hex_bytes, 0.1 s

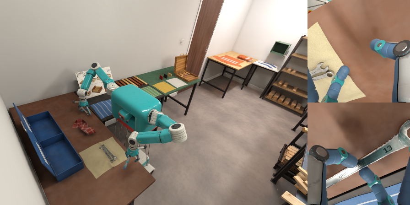R -539 1091 1303, 0 100 1, 55 -1 84, 9, tips 0 -12 110, 87 0 116, 0 10 110, -85 0 117. L -4 1011 733, 0 100 0, 91 0 -42, 45, tips 0 29 123, 96 0 108, 0 -29 123, -96 0 108. Base. Camera 1116, 9 56 82, 99 -15 0

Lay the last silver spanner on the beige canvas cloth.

7FE8057A8800800800FFF8008008007E58008198007F37FF82E800814800800800800800800A43800800800800800800800800800800800800800800800
